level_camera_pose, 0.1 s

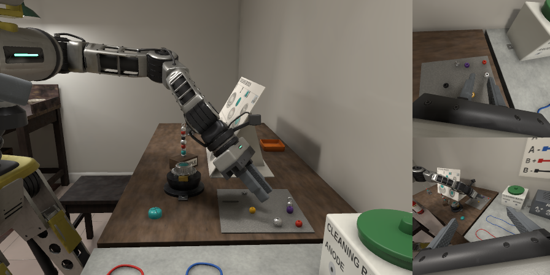R -199 33 287, 71 38 59, 67 -9 -74, 110. L 125 280 575, 64 73 -26, -37 0 -93, 28. Base. Camera 346, 0 27 96, 100 0 0
R450508322571538559567491426110 L531570394564573474463500407028 B500500500

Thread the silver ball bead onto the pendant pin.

L535574388563572472460500409028
